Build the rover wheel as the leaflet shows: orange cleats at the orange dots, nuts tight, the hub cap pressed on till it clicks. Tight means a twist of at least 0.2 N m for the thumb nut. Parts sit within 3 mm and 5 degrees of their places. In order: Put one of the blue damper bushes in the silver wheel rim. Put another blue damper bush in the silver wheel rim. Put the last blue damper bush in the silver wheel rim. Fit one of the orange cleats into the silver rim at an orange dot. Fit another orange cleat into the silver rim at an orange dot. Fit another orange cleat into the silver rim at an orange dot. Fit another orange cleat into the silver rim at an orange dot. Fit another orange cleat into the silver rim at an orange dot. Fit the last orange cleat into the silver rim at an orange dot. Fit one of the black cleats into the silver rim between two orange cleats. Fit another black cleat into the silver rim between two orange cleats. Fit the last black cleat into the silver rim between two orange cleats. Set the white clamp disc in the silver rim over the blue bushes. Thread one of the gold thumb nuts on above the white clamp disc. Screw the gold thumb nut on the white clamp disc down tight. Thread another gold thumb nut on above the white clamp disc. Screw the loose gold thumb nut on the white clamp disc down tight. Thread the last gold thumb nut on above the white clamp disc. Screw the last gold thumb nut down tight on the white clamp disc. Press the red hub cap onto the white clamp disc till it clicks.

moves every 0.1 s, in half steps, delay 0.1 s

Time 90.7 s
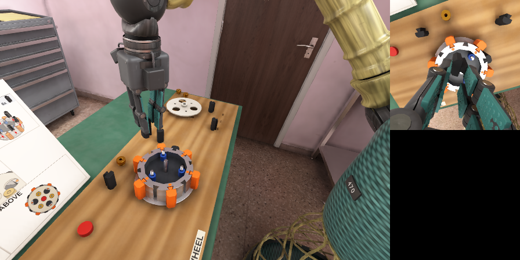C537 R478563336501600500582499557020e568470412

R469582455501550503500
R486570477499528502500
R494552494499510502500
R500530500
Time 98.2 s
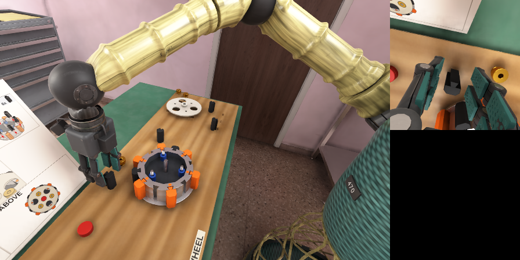C537 R451597330500600500536500593043e541502401

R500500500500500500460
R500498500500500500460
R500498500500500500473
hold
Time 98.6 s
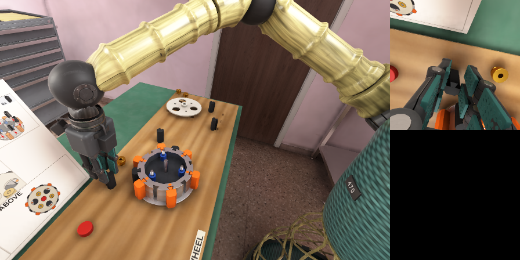C537 R451597330500600500536500593022e541502402

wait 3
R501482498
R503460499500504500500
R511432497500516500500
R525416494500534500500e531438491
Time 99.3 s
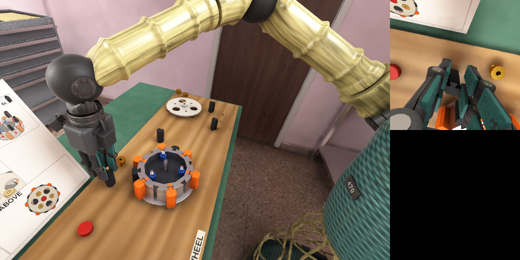C537 R451592330500600500539500592023e543498402

R546420487500556500500
R566436482501574498500
R576460481501582498500
R578484481501584498500
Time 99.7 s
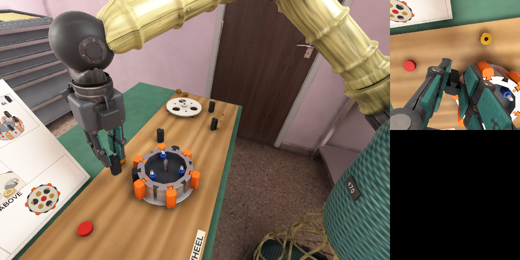C537 R460577327499600500571501571022e551484400

R578502481499584497500
R577512482499582497500
R566518485501574498500
R553520486501564498500
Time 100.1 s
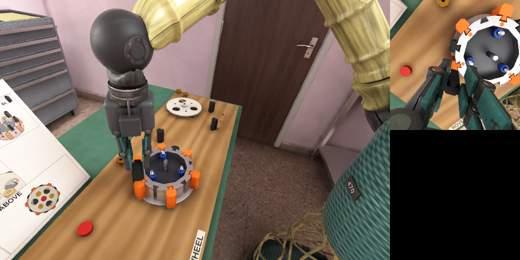C537 R477576323500600500599500515022e562469394

R534518491500544500500
R518514497500526500500
R509510501500512500500
R503508499
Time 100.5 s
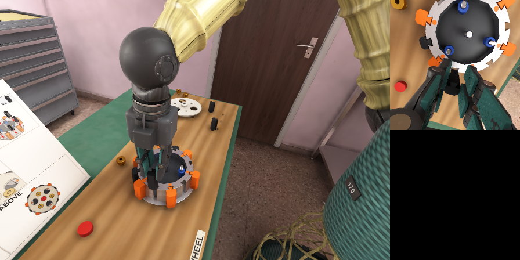C537 R486580321500600500598500479022e566462388

hold
hold
hold
R498502499
R498506496
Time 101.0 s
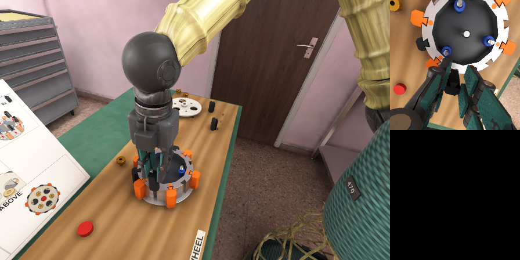C537 R486581321500600500597501478022e566462388

R498510496
R498512499
R500510500
R502510501
